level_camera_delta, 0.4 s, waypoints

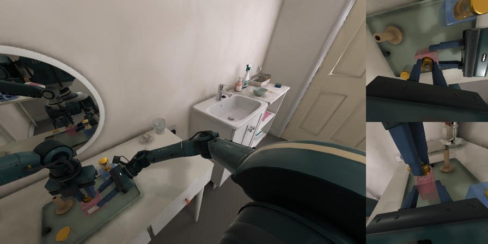R -320 506 244, -70 30 -64, -67 0 74, 44. L -338 458 227, 0 100 -1, 95 0 30, 26. Base. Camera 552, 0 55 84, 100 0 0

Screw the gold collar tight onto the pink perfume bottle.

R500500500500500500490 L500501501500555500474 B500500500
